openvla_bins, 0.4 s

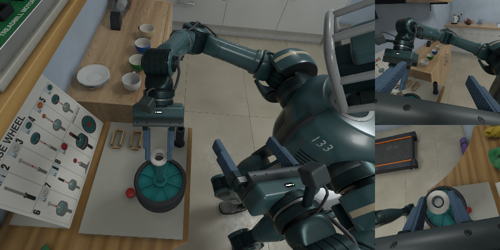R -68 70 550, -4 97 25, -100 -2 -8, 40. L 109 39 428, -31 -63 71, 92 -2 39, 110. Base. Camera 1625, 7 -59 -80

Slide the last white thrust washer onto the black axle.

126 149 156 128 128 128 70 128 128 128 128 128 128 255 128 128 128
